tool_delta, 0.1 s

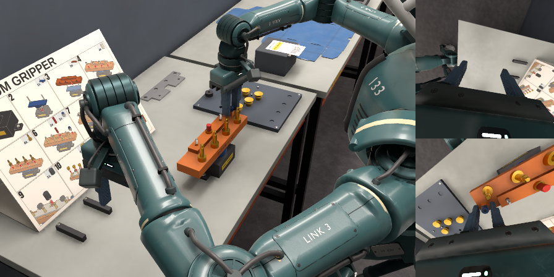R 59 611 946, 0 100 0, -70 0 -72, 24. L -136 527 518, -2 100 -1, -88 -1 48, 76. Base. Camera 699, 0 60 80, 100 0 0

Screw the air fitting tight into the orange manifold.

R500500500500500439500 L500500500 B500500500
